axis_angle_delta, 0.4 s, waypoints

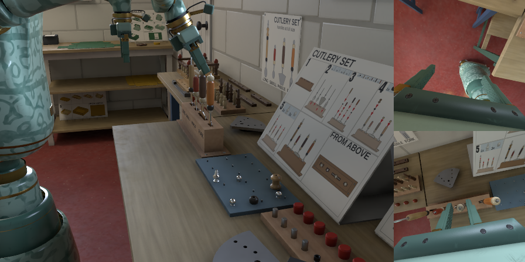R 570 -88 209, 46 0 -89, 1 -100 1, 31. L 387 317 190, 0 0 -100, 0 -100 0, 110. Base. Camera 295 -1134 402, 22 92 -33, 97 -24 -1

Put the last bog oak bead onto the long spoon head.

right position: -0.3 0.0 0.0; rotation: -0.96 0.26 -0.08 0.2; gripper: 3.1
left position: 0.0 0.0 0.0
base: 0.0 0.0 0.0
